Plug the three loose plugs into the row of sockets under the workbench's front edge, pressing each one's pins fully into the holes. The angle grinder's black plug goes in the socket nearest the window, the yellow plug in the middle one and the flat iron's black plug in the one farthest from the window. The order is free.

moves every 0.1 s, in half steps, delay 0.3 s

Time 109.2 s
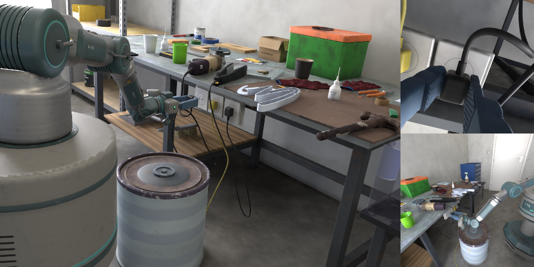C522 R501616640576499564436500576028e440555526

hold
hold
hold
hold
hold
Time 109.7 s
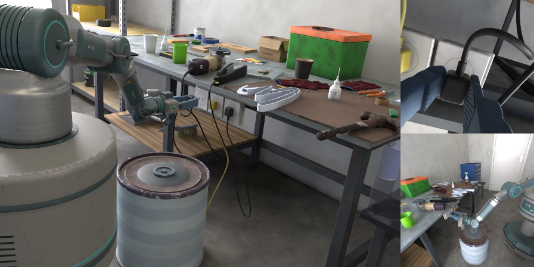C522 R501616640576499564436500576028e440555526

hold
hold
hold
hold
hold
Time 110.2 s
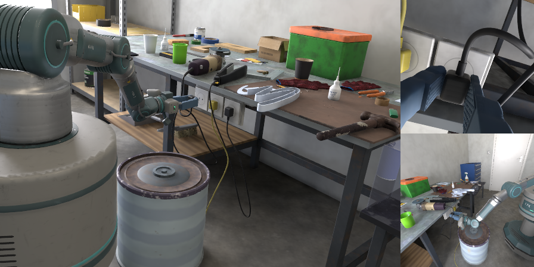C522 R501616640576499564436500576028e440555526

R504496500
R509494505499500502500
R509494505
R509494505
R508496502
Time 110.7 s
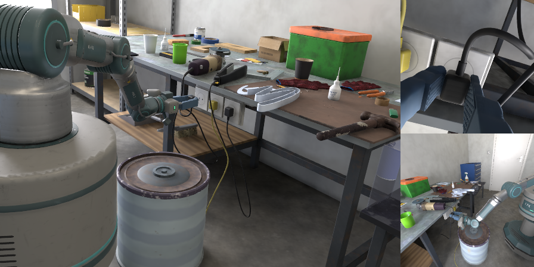C522 R501616640576499564436500576028e440555526

R508496502
R507496504
R508496507
R510496508
R512496507
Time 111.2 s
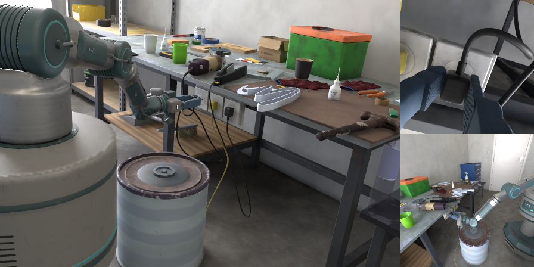C522 R504615642576500564436500576028e441559525

R515496511
R514494508e499596461
Re500564470
hold
hold
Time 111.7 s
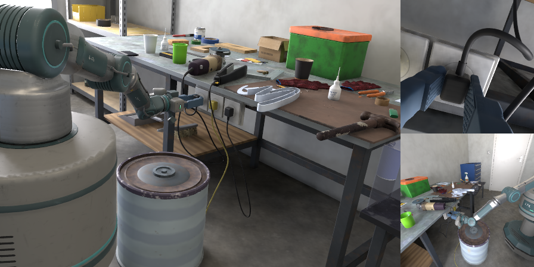C522 R506616644577500564436500577028e441570521

R504494500500496500500
hold
hold
R506494501
hold
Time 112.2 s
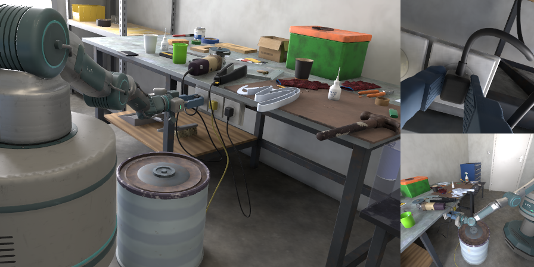C522 R507616644577499564436500577028e440579517

hold
hold
hold
R506494501500498500510
hold
